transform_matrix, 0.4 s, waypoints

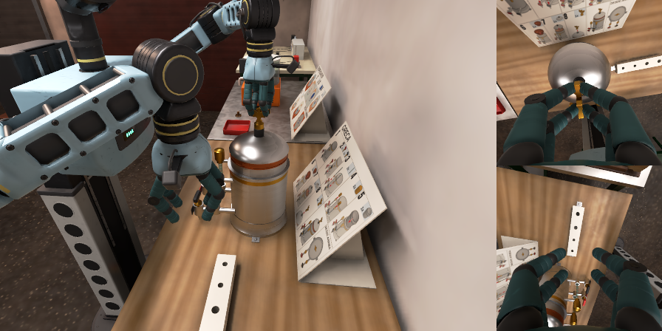R 360 -315 330, 0 0 -100, -99 -16 0, 36, tips 19 -26 131, 19 26 131, -19 26 131, -19 -26 131. L 453 16 370, 0 0 -100, -22 -98 0, 1, tips 19 6 129, 19 -11 130, -19 -6 130, -19 11 130. Base. Camera 492 -646 634, -9 83 -55, 100 10 -2
right matrix: 0.164 -0.986 -0.001 0.360 -0.986 -0.164 0.004 -0.315 -0.005 0.000 -1.000 0.330; gripper: 0.036; thumb: 0.019 -0.026 0.131; index: 0.019 0.026 0.131; middle: -0.019 0.026 0.131; ring: -0.019 -0.026 0.131
left matrix: 0.975 -0.222 -0.001 0.453 -0.222 -0.975 0.004 0.016 -0.001 -0.003 -1.000 0.370; gripper: 0.001; thumb: 0.019 0.006 0.129; index: 0.019 -0.011 0.130; middle: -0.019 -0.006 0.130; ring: -0.019 0.011 0.130
base: 0.000 0.000 0.000

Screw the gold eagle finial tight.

right matrix: 0.164 -0.986 -0.012 0.361 -0.987 -0.164 -0.008 -0.316 0.006 0.013 -1.000 0.331; gripper: 0.035; thumb: 0.019 -0.026 0.130; index: 0.019 0.026 0.130; middle: -0.019 0.025 0.130; ring: -0.019 -0.025 0.130
left matrix: 0.282 -0.959 0.003 0.452 -0.959 -0.282 0.005 0.016 -0.003 -0.005 -1.000 0.368; gripper: 0.000; thumb: 0.019 -0.020 0.111; index: 0.019 0.031 0.096; middle: -0.019 0.034 0.095; ring: -0.019 -0.031 0.096
